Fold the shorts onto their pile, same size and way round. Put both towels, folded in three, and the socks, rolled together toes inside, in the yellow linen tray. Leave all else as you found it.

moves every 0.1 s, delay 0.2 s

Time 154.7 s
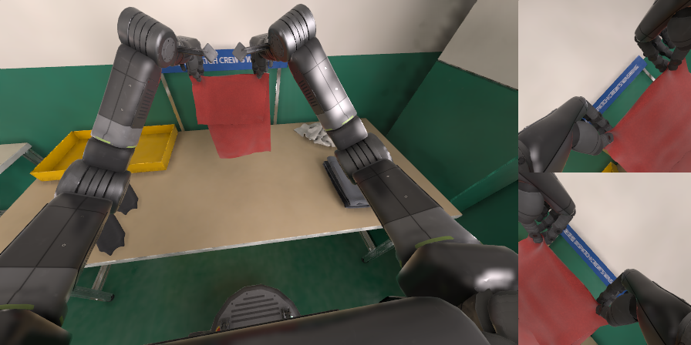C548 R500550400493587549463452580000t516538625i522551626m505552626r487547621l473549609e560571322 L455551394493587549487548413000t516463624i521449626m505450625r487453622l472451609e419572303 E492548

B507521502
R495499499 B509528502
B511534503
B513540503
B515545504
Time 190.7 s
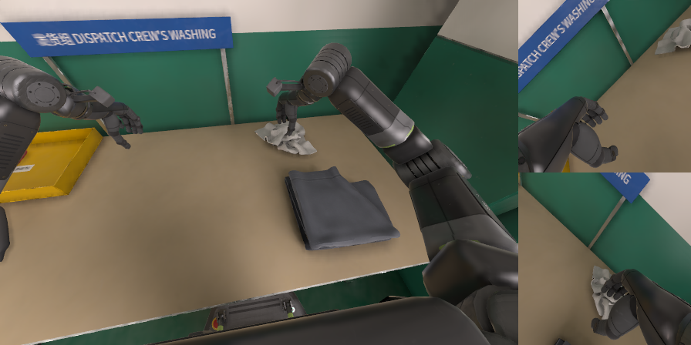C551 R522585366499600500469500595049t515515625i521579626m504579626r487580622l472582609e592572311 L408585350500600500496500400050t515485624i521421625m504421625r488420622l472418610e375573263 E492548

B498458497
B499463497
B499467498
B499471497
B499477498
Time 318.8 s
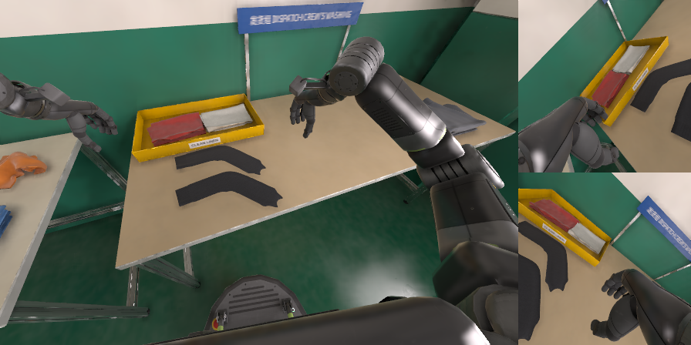C551 R533581360500600500469500595054t515512624i521581626m504582625r487582622l472584610e603570307 L394581345500600500497500400055t515488624i521419625m504418625r487418622l472416609e371568256 E492548

hold
hold
hold
hold
hold
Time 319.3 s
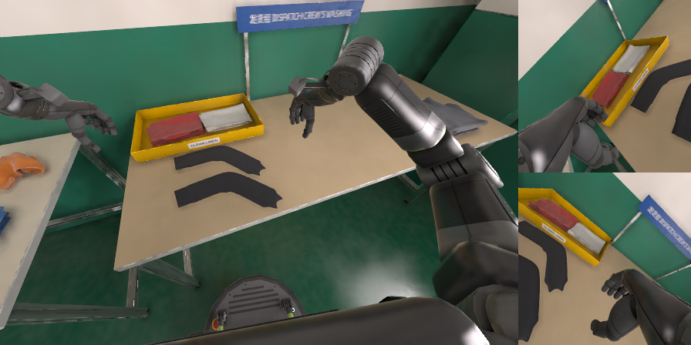C551 R532581359500600500468500595054t515512624i521581626m504582625r487582622l472584610e602570306 L393581344500600500497500400055t515488624i521419625m504418625r487418622l472416609e370568254 E492548

hold
R493503500500502500500t500503500i500497500m500497500r500497500l500499500 L506503502500499500500t500497500i500503500m500503500r500503500l500503500
R484508503500505500500t500504500i500498500m500499500r500496500l500496500 L512508505500498500500t500496500i500502500m500501500r500504500l500504500
R474516507500508500500t501515498i500493499m500496499 L520516511500496500500t501485498i499507499m500504499
R468521509500510500500t500502500i500499500m500499500 L523520515500495500500t500499500i500501500m500501500
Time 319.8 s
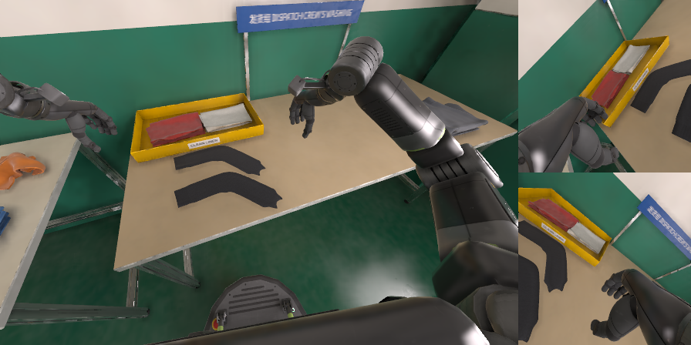C551 R531581359500600500469500595054t515512624i521581626m504581625r487582622l472583610e601570306 L394581345500600500497500400054t515488624i521419625m504419625r487418622l472417609e370568254 E492548

R466524508501511500500t501511498i500493499m500495499 L525523517500495500500t500489498i500507499m500504499
R467524508501512500500t499495501i500501500m500499500 L524523517501495501500t499505501i500499501m500501501
R470524507501512500500 L523524516501494501500i500499500
R472525507500511500500m500501501 L522525516501494500500
R475527506500511500500 L520526517500495500500
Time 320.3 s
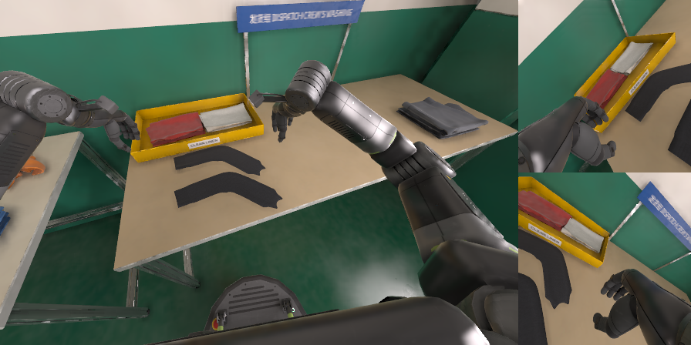C551 R516592364500600500486500599037t516523623i521574625m504576625r487578622l472580610e587575313 L404592352500600499505499400038t515477623i521426625m504423625r487422622l472420609e375574262 E492548

R478527506501511500500 L519526518500495500500
R481527506501512500500 L518527518501495500500
R482528506501511501500 L517527517501494500500
R485528505501509501500e480509500 L515528517500495501500
R486529505501507500500 L514528518500496501500
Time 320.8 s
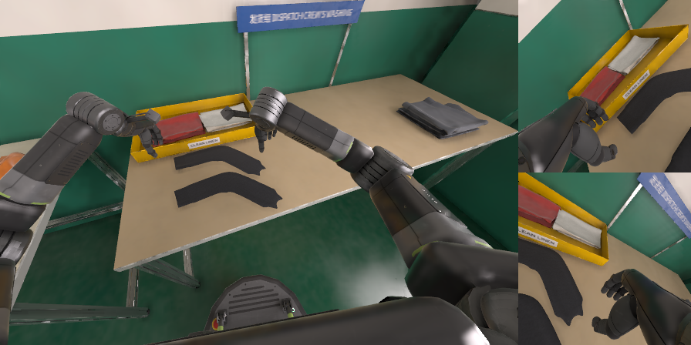C551 R503606367501600500507500600045t515517624i521577625m504577625r487578622l472580610e572582315 L414606361500600500515500401046t515483625i521423625m504422626r487422622l472420609e383581270 E492548

R489530505500505500500 L513530519501497500500
R489531504500504500500 L511530519501497500500
R492527503500504500500 L509528518500497500500
R494525502501504500500 L508524516500497500500
R497519501501503500500 L505518512
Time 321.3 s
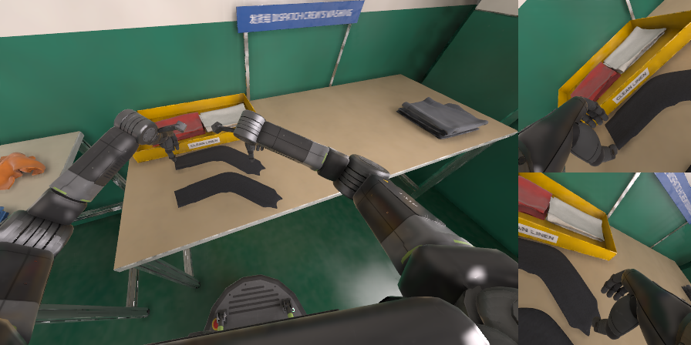C551 R496622370500600500518500598045t515517624i521577625m504577625r487578622l472580610e563587314 L421622371500600500522500402046t515483625i521423625m504422626r487422622l472420609e392587277 E492548

R499513500500502500500 L504513508501499501500
R500505500 L502506504
R500501500
hold
hold
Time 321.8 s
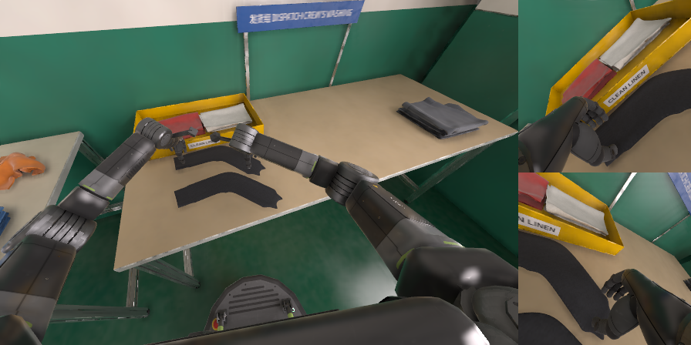C551 R494631371501600500523500597045t515517624i521577625m504577625r487578622l472580610e559591313 L423631377500600500525500403046t515483625i521423625m504422626r487422622l472420609e398590280 E492548

hold
R501500499 L501500499
R500502500501500501500 L501502500
R499504500 L501504500
R499504500 L502504501e501499502
R499504500 L502504501500499500500
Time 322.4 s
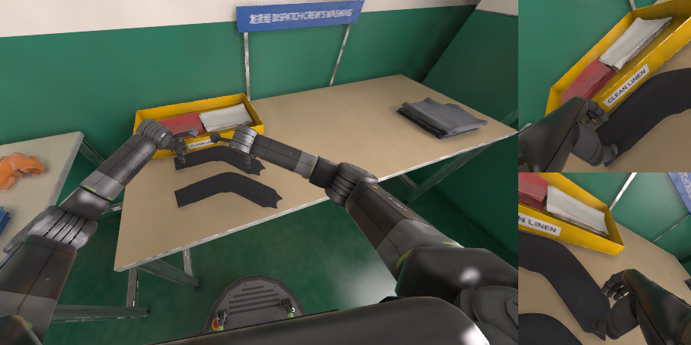C551 R493632372500600501523500597045t515517624i521577625m504577625r487578622l472580610e559591313 L423632377500600500525500403046t515483625i521423625m504422626r487422622l472420609e399591280 E492548

R500504500500501500500 L501503501
R500505500 L502504499
R501498499500500500500 L501499499
hold
Lm500500499
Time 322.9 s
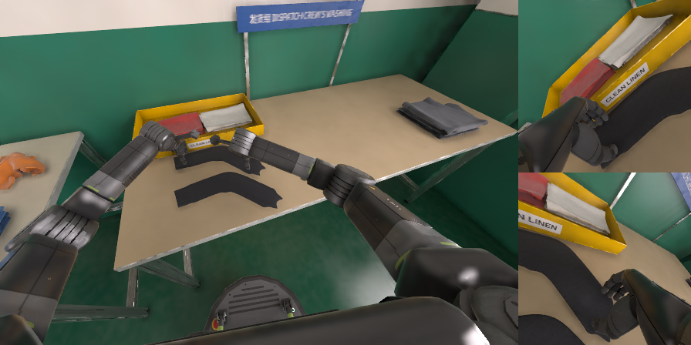C551 R492634372500600500524500597045t515517624i521577625m504577625r487578622l472580610e558592312 L423634378500600500525501403046t515483625i521423625m504423626r487422622l472420609e399591281 E492548

L501498499
Lm500499500
Lm500498500
hold
R501500499 L501500499
R501502499 L501501499
R501503499 L501502499
R500503500 L501503499
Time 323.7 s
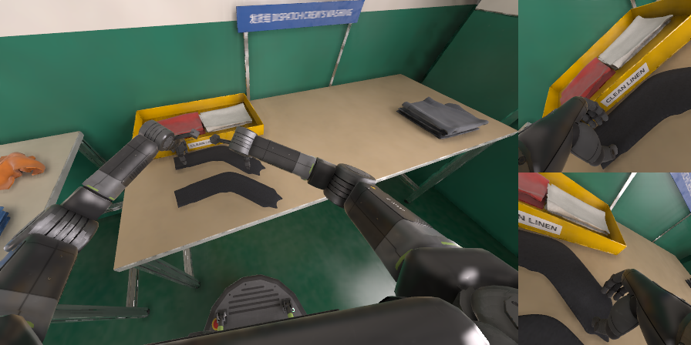C551 R493633372500600500523500597045t515517624i521577625m504577625r487578622l472580610e558592312 L423633378500600500525500403046t515483625i521423625m504422625r487422622l472420609e399591281 E492548

R500502500
R500503500 L500503500499500499500m500500501
hold
hold
hold
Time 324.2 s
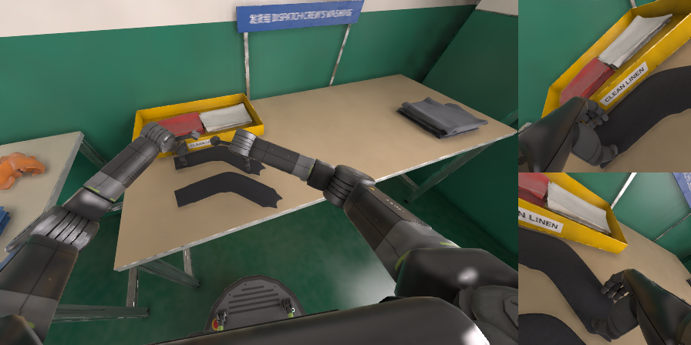C551 R492635372500600500523500597045t515517624i521577625m504577625r487578622l472580610e558593312 L423634378500600501525501403046t515483625i521423625m504423625r487422622l472420609e399591281 E492548

hold
Rt500504500i500497500m500496500r500496500l500498500 Lt500496500i500503501m500505500r500504500l500504500
Rt500505500i500496500m500495500r500495500l500497500 Lt500495499i500504500m500506499r500505500l500505500
Ri500496500m500495500r500495500 L501498499t500495500i500505500m500506500r500505500l500505500
Rt500504500i500496500m500495500r500495500l500497500 Lt500496500i500506500m500506500r500505500l500505500
Rt500504500i500496500m500495500r500495500l500497500 Lt500497500i500505500m500505500r500505500l500505500
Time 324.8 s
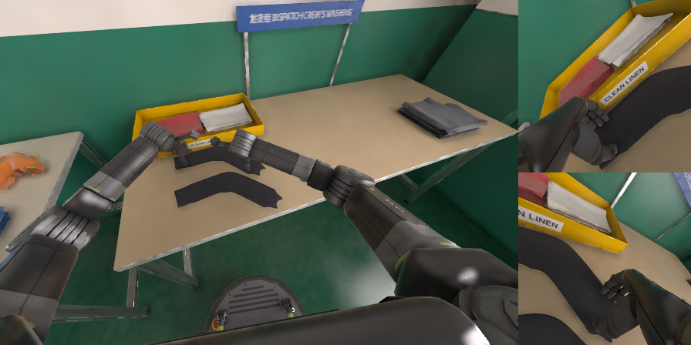C551 R492636372500600500523500597040t515520624i521575625m504574625r487575622l472578610e558593312 L423635378500600500525500403040t515481624i521425626m504427626r487425622l472423609e399591280 E492548

Ri500496500m500495500r500495500l500497500 Lt500496500i500505500m500506500r500505500l500505500
Rt500504500i500496500m500495500r500495500l500496500 Lt500496500i500506500m500506500r500506500l500505500
Rt500504500i500496500m500495500r500495500l500496500 Lt500496500i500505500m500505500r500506500l500505500
Rt500504500i500496500m500494500r500495500l501496500 Lt500496500i500506500m500506500r500506500l500505500
Rt500504500i500496500m500494500r500495500l501495500 Lt500495500i500506500m500506500r500506500l500505500
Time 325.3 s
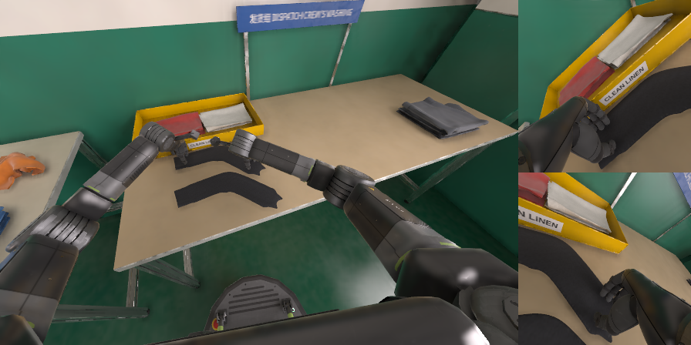C551 R492635372500600500523500597028t515525624i521569625m504567626r487568622l472573610e558593312 L423635378500600500525500403026t515475624i521433626m504435626r487432622l472431609e399591281 E492548

Rt500504500i500496500m500494500r500495500l500494500 Lt500495500i500506500m500506500r500506500l500505500
Rt500504500i500496500m500494500r500495500 Lt500495500i500506500m500506500r500506500l500505500
Rt500504500i500496500m500494500r500494500l500494499 Lt500495500i500506500m500506500r500506500l501505500
Rt500504500i500496500m500494499r500494500l500494499 Lt500495500i500506500m500505500r500506500l501505500
Rt500505500i500496500m500494499r500494500l500494500 Lt500495500i500506500r500505500l500505500
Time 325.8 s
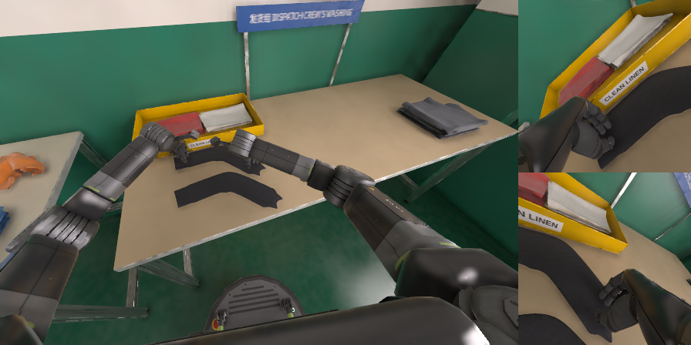C551 R492635372500600500523500597014t515531624i521563625m504558626r487560622l472566610e558593312 L423635378500600500525500403010t515468624i521442626m504444626r487442622l472439609e399591280 E492548

Rt500505500i500496500m500496500r500495500l500495500 L501500499t500495500l500505500
Rt500505500i500496500l500495500 L501501499t500495500l500504500
Rt500505500i500496500l500495500 L501502499t500495500
R501501499t500505500i500496500l500496500 L501502499t500495499i500504499m500502499
R501502499t500504500i500495500 L501502499t501488496i499507497m500504498
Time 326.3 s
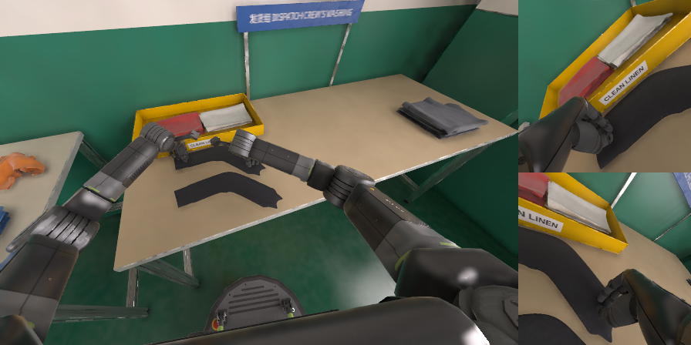C551 R492635372500600500523500597001t515538624i521557625m504550625r487552622l472557609e558593312 L423635378500600500525500403000t515461625i521449626m504449626r487449622l472446609e399591280 E492548

R501503499t500502499i500499499 Lt502484493i499510496m500505497
R501502499t501511496i500495498m500497498 Lt501489496i499507498m500502499
R501502499t502520492i499491496m501495497 Lt501496499i500504499m500501500
R501502499t502523490i499489495m501492496r500496500l501496500 Lt501499499i500503499m500499500
R501502499t504529484i499483492m501490495 L500499500t501500499i500501499
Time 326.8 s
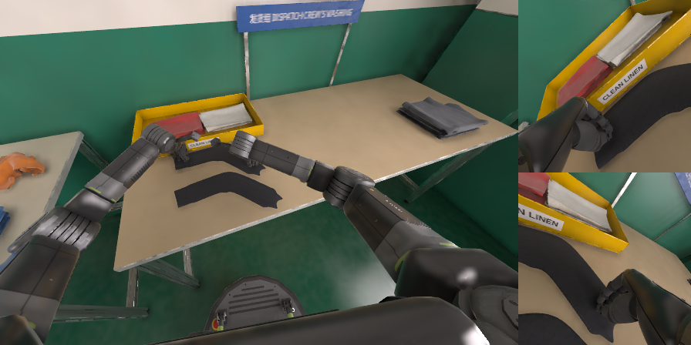C551 R492637372500600500523500597000t515542624i521553625m504550625r487551622l472553609e558594311 L423636378500600500525500403000t515457624i521449626m504451625r487449622l472447609e399592280 E492548

R501503499t504528485
R501503499m501491496 L501499499t501497499i500501499m500501500
R501503499 L501500499t501496499m500501500
L501502499
R501504499 L501503500i500499500
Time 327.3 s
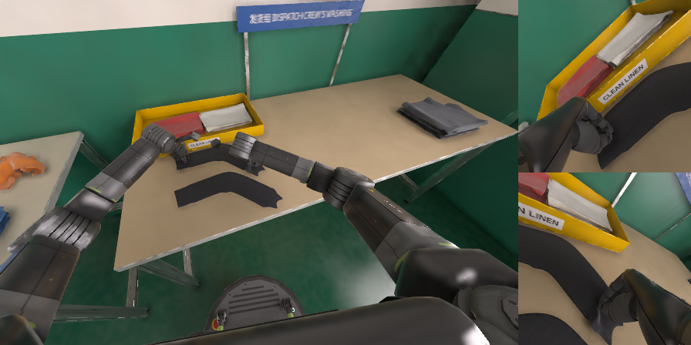C551 R492638372500600501523499597000t514546623i517554625m504548624r487547622l473549609e558594311 L423636378500600500525500403000t514461624i521452625m504450625r487449622l472447609e400592281 E492548

L501503500
R501503499 L501503500t502488496i499506498m500504499r500504500l500504500
L501503499t503476490i498512494m501507497
Lt505468484i498517491m501508496
L500503499
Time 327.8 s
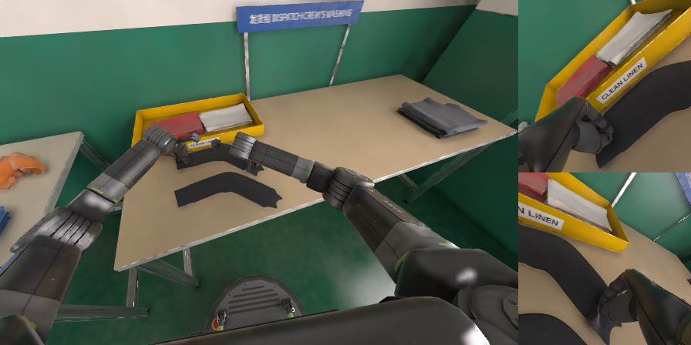C551 R492638372500600501523499597000t515546623i518554625m506547625r487547622l473549609e558594312 L423638378500600500525500403000t514461624i521452625m504451625r487449622l472447609e400592281 E492548

Li500518491
R500502499
Lt506472486
R500503499
Li497517492
hold
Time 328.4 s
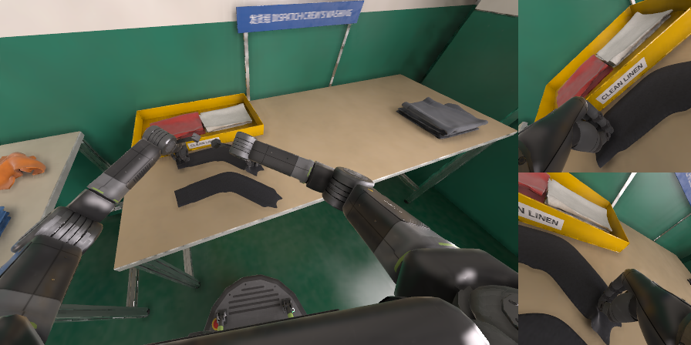C551 R492638373500600501524499597000t515546623i518554625m506548625r487547622l473549609e557594312 L423638379500600501525500403000t514455623i522452625m504453624r487453622l472451609e400592281 E492548

hold
Li497518491
R501502499
hold
R501503499
hold
hold
hold
L501504498
hold
L501503498
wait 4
R500497499 L500498498
R500490498 L500491498
R501480498 L501481497
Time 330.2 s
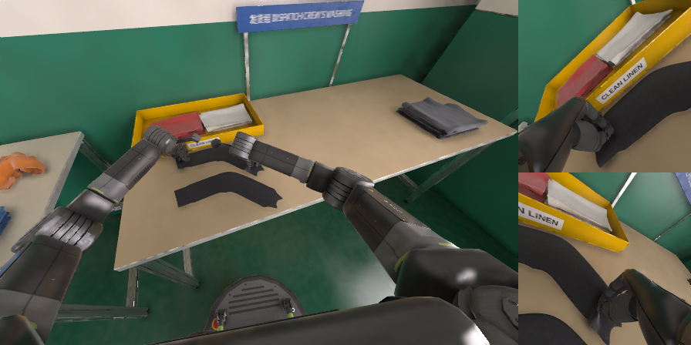C551 R492638373500600501523499597000t515546623i518554625m506548625r487547622l473549609e558594312 L423638379500600501525500403000t513455623i522453625m504452624r487453622l472451609e400593281 E492548

R502473497500500501500 L501473497
R502472496 L502471495m501509495
R502476496499499500500 L503474495
R503479495m499494495r500504500l500502500 L504478494t504486494i498509496m500503498r500498500l500499500
R506479494500499500500l500504500 L505480492499499500500t504482492m499505497r500497500l500496500
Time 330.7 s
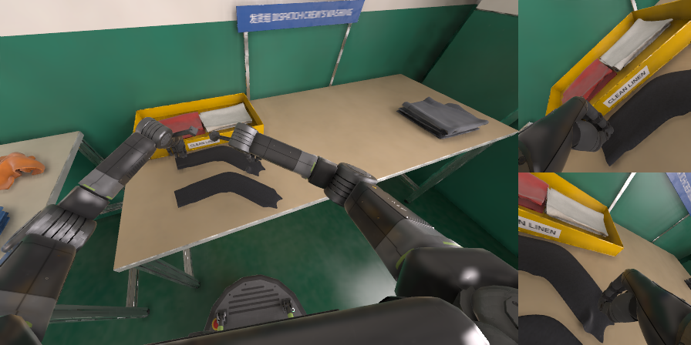C551 R493629371499600500523500597000t515546623i518554625m506548625r487547622l473549609e559591313 L423629377500600500525500403000t513455623i522453625m505451625r487453622l472451609e398590281 E492548

R508480490500498500500 L508481488499498501500i498511495
R510482488t503524487i502484493m499495497r500501500e513493502 L511481485500498501500t503487494i498509496m499504497r500498500
R513483486500498500500t502515492i503489496m499497499 L513482482500498500500t502490495i498507497m499503498
R514484485500498500500t501506496i503494498m498500500 L513484480t501498499i498502499m499501500
R516485483t500497500i503498500m499502501 L515485477499498500500t501502500i499500500m500499500
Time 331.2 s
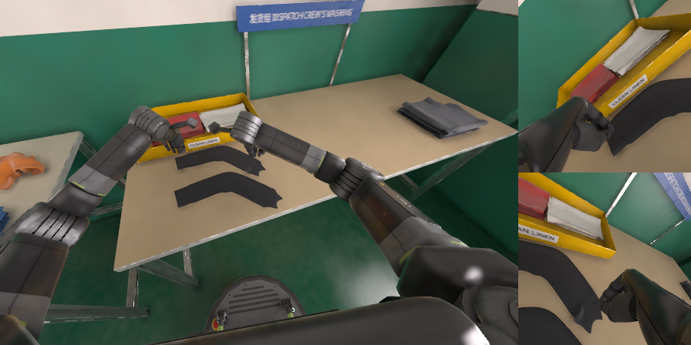C551 R495619367500600500521500598000t515547623i517555625m505548624r487551622l473553609e563588314 L426619372500600500527500404000t514454623i523451625m505450625r487450622l472447609e396587280 E492548

R517487482499498500500t500497500i501499500 L517486476500498500500
R517489481 L518489477t501501500i500501500e497499498
R516491483500498500500 L516492479500499500500
R513494486 L512493483499499500500
R510497490t501511495i499493497m500497498 L509496487499499500500
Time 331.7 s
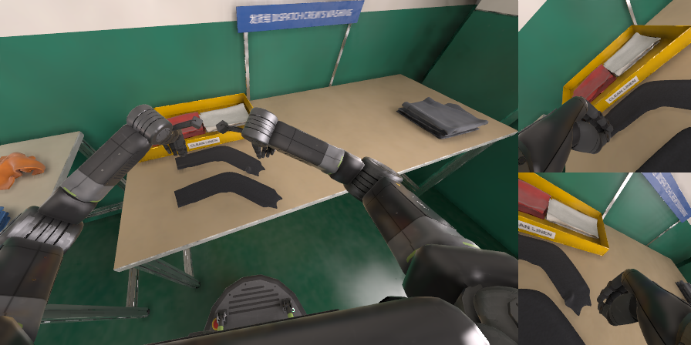C551 R503612359499600500518501598000t515544622i522555626m503550625r487551622l473553609e571587313 L434612361500600500530500405000t513457623i522449626m504450625r487449622l472447609e394588278 E492548

R505498495t503523489i499487494m501494497 L505497492m500501500
Rt503524488i499486494m501493497 L502499497
Rt502514494i499491496m501496498
Rt501503499i499496499m500499500
Rt500494501i499500500m500501500
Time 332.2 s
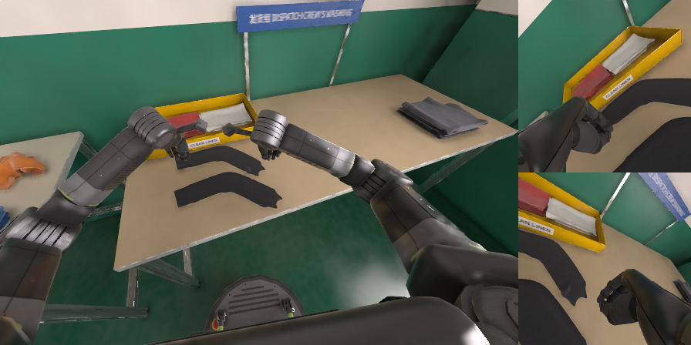C551 R507610355499600500517500599000t515549621i522554625m503549624r487551622l473553609e576588312 L437611356500600500532500405000t513457623i522450626m503450625r487449622l472447609e394588278 E492548

R500499500t499492502i500502501m500504501r500503500l499502501 L500499500t501502500i501497501m500498500r500498500l500498500
R497500503t499481503i501512502m499515503r500508500l497512502 L497499504t500512501i501488502m500492501r500492500l499492501
R494501506500501500500t499471502i502524502m499522502r500525501l499522501 L494500508501499500500t500523501i501478501m499480502r500481501l498480501
R491503509500502500500t500471501i499525500m501522500r500521500l500521500 L491500512t500524501i499476500m501479501r500478500l500479500
R489504511500502500500t500481500i498516499r500519499 L489501514501499501500t501516500i499483498m501486499
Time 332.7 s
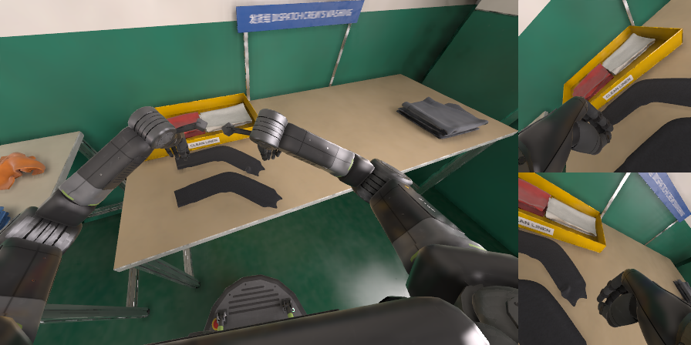C551 R506611356499600500517500599000t515541623i522558627m503554626r487554622l472557610e575588312 L437611357500600499531499405000t514460623i523446627m503448625r487447622l472445609e394588278 E492548

R490505511500502500500t500492500i498505498m501510499l502509499 L489502515502499501500i499491498m501491499r500491499l501491499
R490505510500502500500l501506499 L490503514i499498499l501496499
R491506510501502500500i500498499 L491504512501499500500t501500501i499500499r500498500
R491507509501502500500t500501500 L492503511501499500500
R492508509 L493504511502498500500m500499500
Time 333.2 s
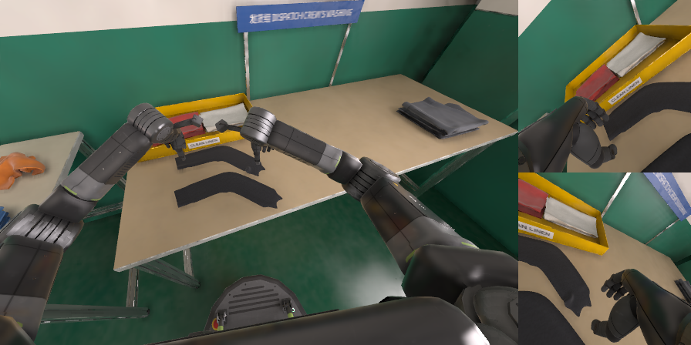C551 R502613361500600499520501598052t514513624i521581626m504578626r487579621l472580610e569588313 L432612364499600501533501406044t515483624i522423626m504425626r487424622l472422609e395587279 E492548

R492508509500502500500 L493504511
R492508509t501501501 L494505509
R492509508500502500500 L494506509501500501500
R493511507 L495507508
R494513507501501500500 L495509508
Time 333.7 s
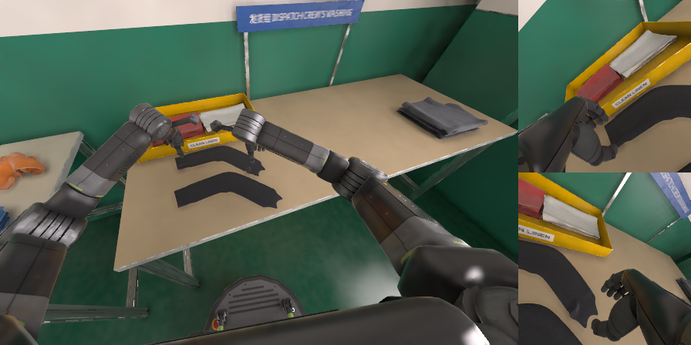C551 R497618367500600499523501597051t515514624i521580626m504579626r487579621l472582609e563588314 L428615370499600503535503406044t515483625i521424625m504424626r487423622l473421609e396587280 E492548

R495514507501501500500e493501500 L496510507
R495513506 L497510506
R495512505500501500500 L497509505
R496510503500501500500 L498507503
R498508502 L499505502
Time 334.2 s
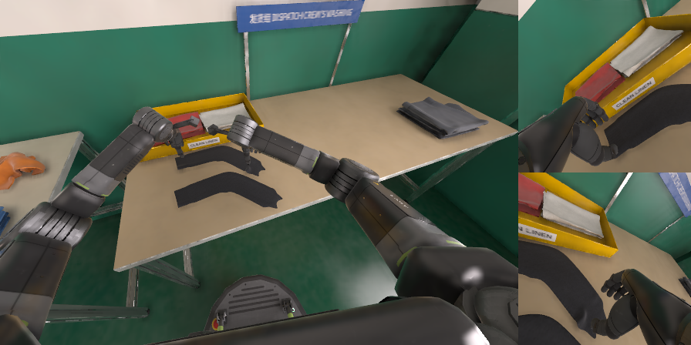C551 R493624371500600500525500597050t515514625i521580626m504579626r487579621l472582609e559589314 L425620374499600503535503406044t515483625i521424625m504424626r487423622l473421609e397588281 E492548

R499504501 L500502501
hold
hold
R501499499
hold
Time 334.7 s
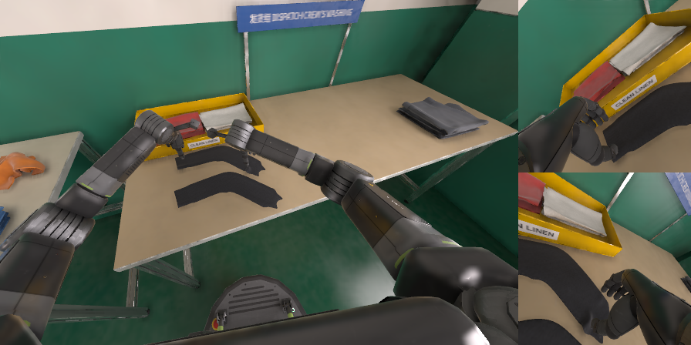C551 R492628372501600500526500597050t515514625i521580626m504579626r487579621l472582609e556590313 L424623376499600503535504406044t515483625i521424625m504424626r487423622l473421609e398589281 E492548

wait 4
R501499500
hold
hold
hold
R501499499 L501500499
R501501499 L501503499
R501502499500501501500 L501505499
R501503499 L501505499
R501502499 L501505499
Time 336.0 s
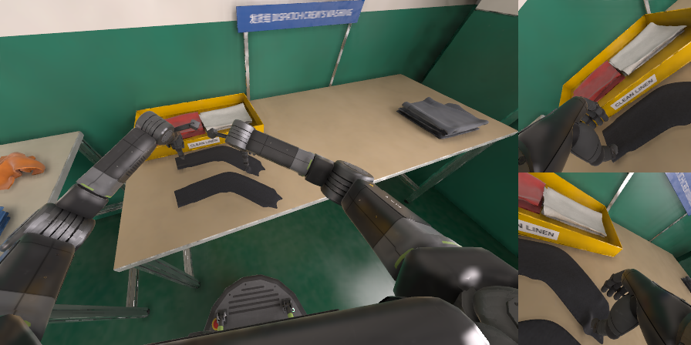C551 R492629372500600500526500596050t515514625i521580626m504579626r487579621l472582609e556590313 L424624376499600503535504406044t515483625i521424625m504424626r487423622l473421609e398589281 E492548

R501502499 L501505499
R501502499 L501505499
R501502499 L501505499e500499500
R501502499 L501505499
R501502499 L500504500
